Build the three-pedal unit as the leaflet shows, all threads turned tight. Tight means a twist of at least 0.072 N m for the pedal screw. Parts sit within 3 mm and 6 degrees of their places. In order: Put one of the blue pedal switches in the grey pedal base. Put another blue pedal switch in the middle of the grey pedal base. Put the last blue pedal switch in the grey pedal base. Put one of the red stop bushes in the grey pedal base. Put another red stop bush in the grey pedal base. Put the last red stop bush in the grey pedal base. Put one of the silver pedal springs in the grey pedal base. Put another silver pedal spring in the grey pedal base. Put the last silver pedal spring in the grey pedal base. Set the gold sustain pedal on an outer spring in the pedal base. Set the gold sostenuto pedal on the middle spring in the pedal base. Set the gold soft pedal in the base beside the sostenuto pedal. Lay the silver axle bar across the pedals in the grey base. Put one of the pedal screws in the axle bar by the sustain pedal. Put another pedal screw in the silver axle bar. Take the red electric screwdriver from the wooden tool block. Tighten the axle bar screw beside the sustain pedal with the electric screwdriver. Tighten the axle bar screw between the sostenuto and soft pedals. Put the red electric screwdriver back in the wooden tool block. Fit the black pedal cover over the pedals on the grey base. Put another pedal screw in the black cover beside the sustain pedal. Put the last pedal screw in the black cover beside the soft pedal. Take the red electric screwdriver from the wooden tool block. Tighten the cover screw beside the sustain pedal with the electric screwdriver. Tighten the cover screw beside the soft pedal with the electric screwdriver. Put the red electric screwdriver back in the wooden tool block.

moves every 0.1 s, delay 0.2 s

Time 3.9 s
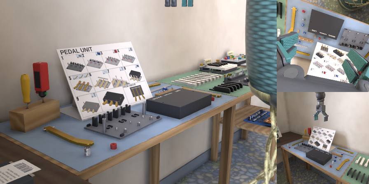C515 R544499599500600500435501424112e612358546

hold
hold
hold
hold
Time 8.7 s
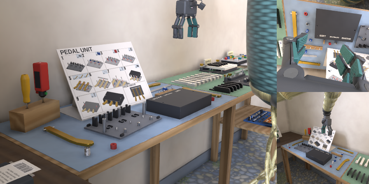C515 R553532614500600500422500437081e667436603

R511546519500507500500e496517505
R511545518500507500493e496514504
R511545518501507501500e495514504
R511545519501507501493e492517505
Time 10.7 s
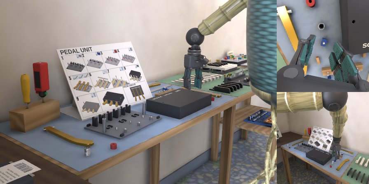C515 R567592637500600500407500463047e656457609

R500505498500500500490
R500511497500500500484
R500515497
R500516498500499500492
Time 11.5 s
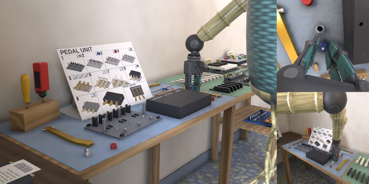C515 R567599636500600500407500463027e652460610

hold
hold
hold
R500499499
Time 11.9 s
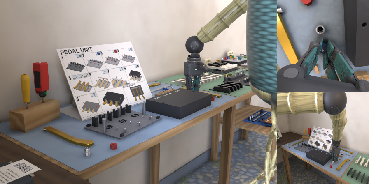C515 R567601636500600500407500463014e651461610

R499493499500500500495
R499486499
R499473499500499500500
R497464496500496499500e515486496
R489464487500486499500e508486497
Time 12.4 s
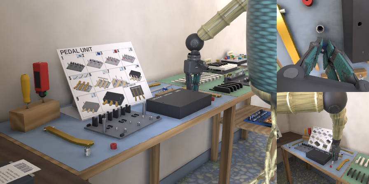C515 R567598636500600500407500463014e652460610

R481473477501476498500e493488500
R472485469501472497500e479488502
R467496463501472497500e466493504
R466500460500471498500
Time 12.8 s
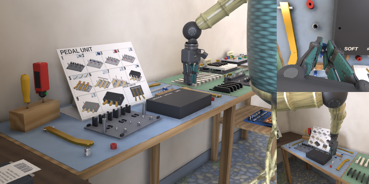C515 R563584631501600501417501445013e655454609

R466500460500471499500
R466500461501472498500e460494501
R466499461501472498500e460496500
R466499461500471498500e460497499
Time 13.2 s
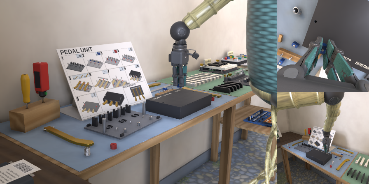C515 R547583613504600503453505412013e640450610

R466499460500471499500e458495497
R466501460501472499500e456495495
R466500461502472500500e458497494
R466499461502472500500e460497493
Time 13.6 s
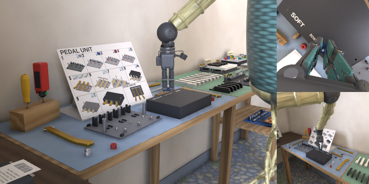C515 R532583596505600506494507400013e621448609

R466499461502471500500e459496491
R466500461502471500500e458496489
R465500461502472500500e457496487
R466499461501472500500e457498485
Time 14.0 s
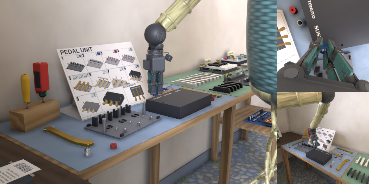C515 R519583581502599511532509406013e602447606

R467500462501472500500e462500486
R473504469502476500500e467503487
R480509477501482501500
R489515487500490501500
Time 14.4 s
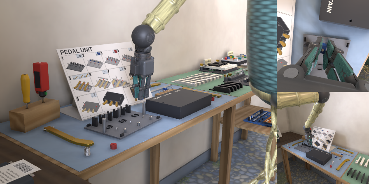C515 R504583565498599513568511428013e583446600

R496519496
R500518500
R500514500e498511501
R500507499
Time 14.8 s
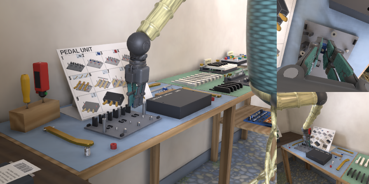C515 R498591558495599514580512441013e574449596

hold
R500499500
hold
hold
hold
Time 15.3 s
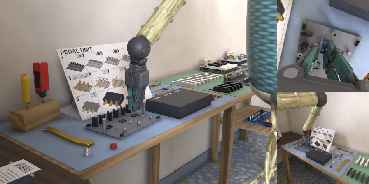C515 R498593558495599514580512441013e574452597

R500500500
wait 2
R501502500
R501504500
R500505500
R500505500
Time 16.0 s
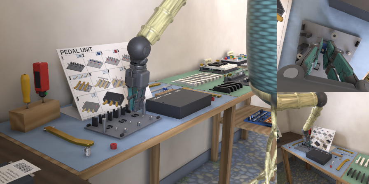C515 R498594559495599514580512441013e574453597

R500505500
R500505500
R500504500
R501504500
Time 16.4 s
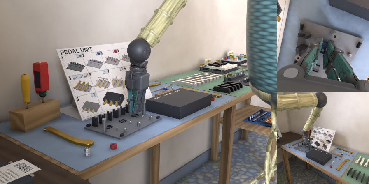C515 R498596559495599514580512441013e573454596

R501504499
hold
R500501498
R500502499497500498500
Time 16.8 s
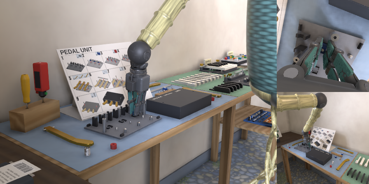C515 R498598559495599514580512441014e572455596

R500502500494500497500
R500501501494500498500
R500501501494500499500
R500501500494500498500e508510505
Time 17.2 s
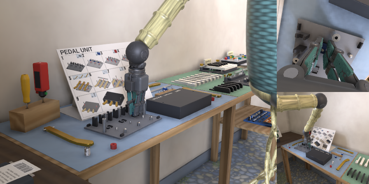C515 R498598559498600509580508440013e573456596

R500501500495500498500
R500502501
R500502500
hold
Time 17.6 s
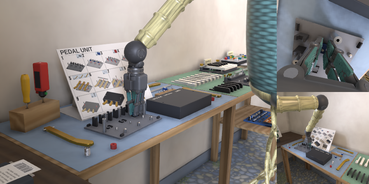C515 R498599559500600500580500440014e576459598

hold
R500500500
hold
hold
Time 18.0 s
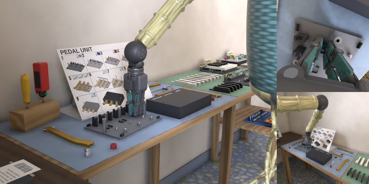C515 R498599559500600501580500440013e576459599

hold
R500500500500500500510
hold
hold
hold
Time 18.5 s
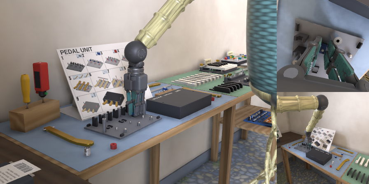C515 R498599559500600500580500440024e576459599

R499499499
R499494499
R500486500
R502473502500501500500e511482503
R505464507500501500503e518477505
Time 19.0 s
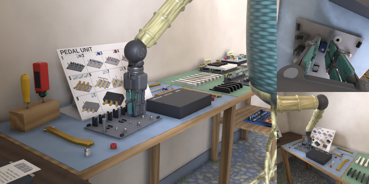C515 R498597559500600500580500440024e576458599

R514471522500502500500e530481510
R524486536500504499504e537490513
R529497544500504499500e540498514
R529499546500504500500e541499513
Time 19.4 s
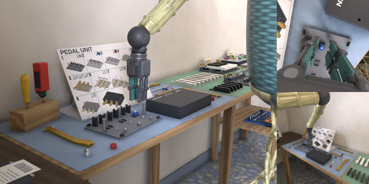C515 R501586564500600501579501439027e584450601

R530500545500504500500e540499511
R530500545500504500505e538501509
R529500545500504500500e538502508
R529500545500504500500e538504507
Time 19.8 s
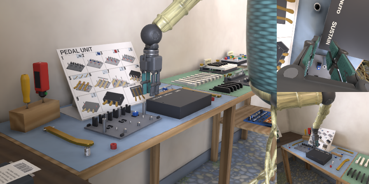C515 R515585585500600500575500433033e602449607

R529500545500504499500e534503505
R529499545501505499505e534504504
R528499544501504500500
R529500544500504500500
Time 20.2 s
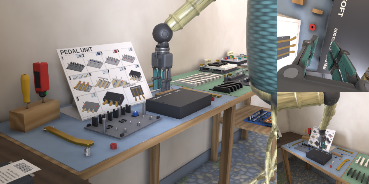C515 R527585603500600500571500429034e619450610

R529500544500504500500e529504501
R529499545501504500505e527507501
R529499545501504500500e526506500
R528501543501504500500e520507500
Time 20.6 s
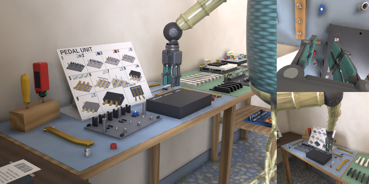C515 R540585623500600500566500425039e633452611

R524508536500504499500e514509500
R518514527500503499500
R509517514
R502514504
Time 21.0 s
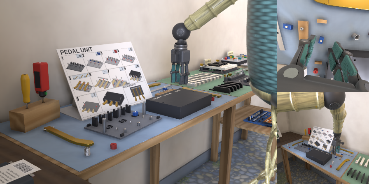C515 R552586641500600500562500421045e642456611

R500508499
R499501499
hold
hold
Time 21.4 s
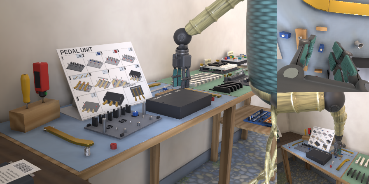C515 R554592645501600499561499420045e641459611

hold
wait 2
R499499498
hold
hold
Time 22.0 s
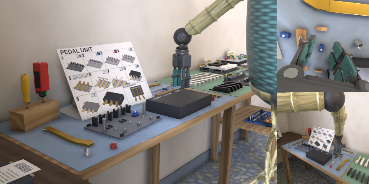C515 R554592645501600500561500420044e641459611

hold
R499505499500500500492
R499511499500499501485
R499515499
R500515499
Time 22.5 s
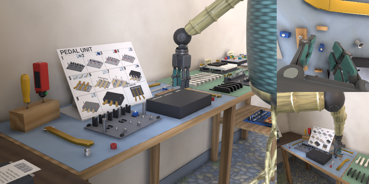C515 R554593645500600500561500421044e640459611

R500513500e495509501
R500511499e496509501
R500506499e499504500
R499501500501500500497e498500500
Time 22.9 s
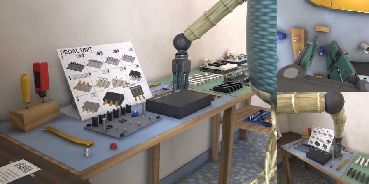C515 R554599645500600500561500421030e638462611

hold
R499498499
hold
R500500499500500500483
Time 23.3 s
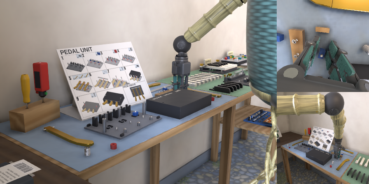C515 R554601645500600500561500421026e637463611

hold
hold
hold
R500496500
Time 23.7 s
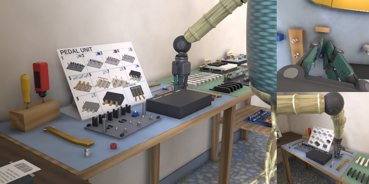C515 R554601644500600500561500421013e637463611

R500489500500500500495
R499477498
R499465497e515484498
R494459490500499499500e513483498
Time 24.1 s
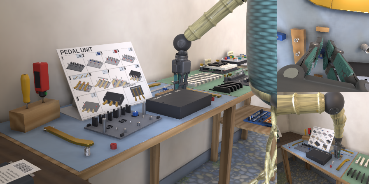C515 R554598645500600500561500421013e638462611

R486463477501497500500
R478474466502496500500
R472488458502497500500e483487499
R470497455501497500500e475493500
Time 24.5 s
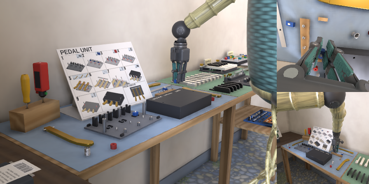C515 R550583638499600502564502423013e643454610

R471501454501497500500e473495500
R470500454501497500500e469493499
R470500454501497500500e467494498
R470499454502496501500e466494497
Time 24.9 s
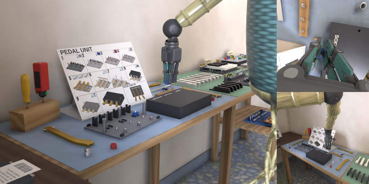C515 R537581619499600504567504426013e633449610

R470500454502496501500e464495496
R470500454501497500500e462496495
R471500454501497500500e460497493
R471500455501496501500e461497492
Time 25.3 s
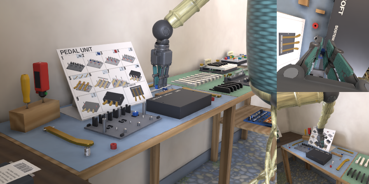C515 R524581599499600507571506430013e618447609

R470499455501497501500e461499491
R470499454501497501500e459499489
R471500454502496501500e458500487
R471500454502496501500e458500485
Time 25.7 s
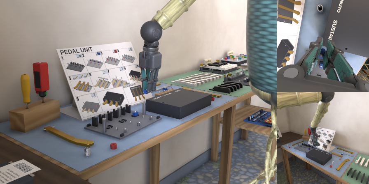C515 R512581582498600509574508433013e600445605

R470500455501497501500e459501484
R471500455501497501500e458503482
R472502456502497501500e459504481
R476508463502497500500e463508482
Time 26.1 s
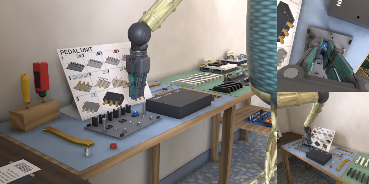C515 R499581562496599511577510437013e581445599

R484515475
R491520487500499501500
R497523495
R500520499e496516500
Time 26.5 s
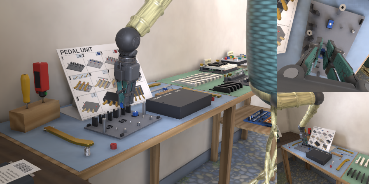C515 R488586546496599514580512441013e565449591

R501516500
R500511500
R499505500
hold
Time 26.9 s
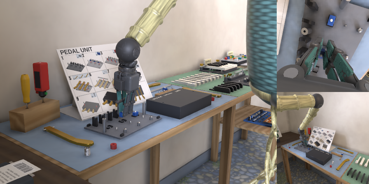C515 R488594545495599514580512441013e562455590

hold
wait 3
R501500500
hold
hold
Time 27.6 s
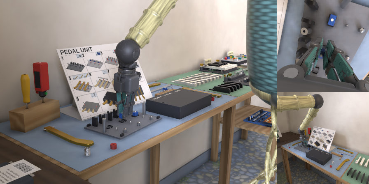C515 R488595545495599514580513441013e561456590

hold
R500501500
R501502501501500499500
R501503501
R500504500
